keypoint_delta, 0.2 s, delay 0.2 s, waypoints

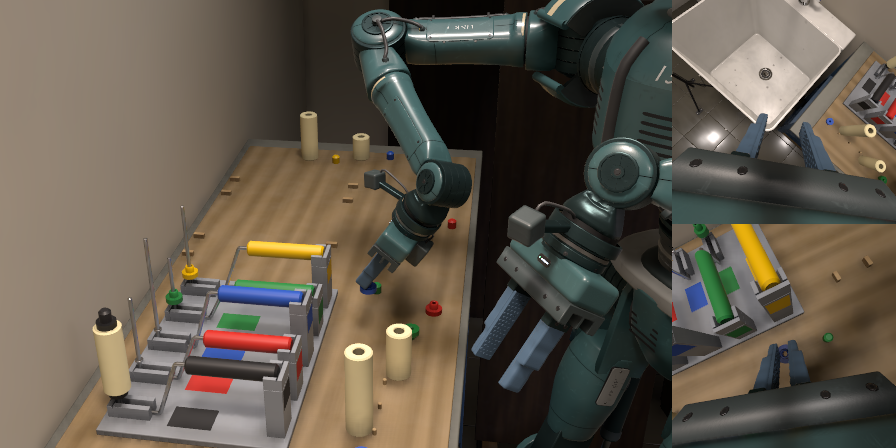R 34 722 1167, -50 84 22, 40 0 92, 13. L 145 524 690, -51 84 -19, -34 1 94, 44. Base. Camera 807, -1 48 88, 100 2 0

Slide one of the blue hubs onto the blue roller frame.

R458473497500500495486500473 L500500500499500500498500500 B500500500
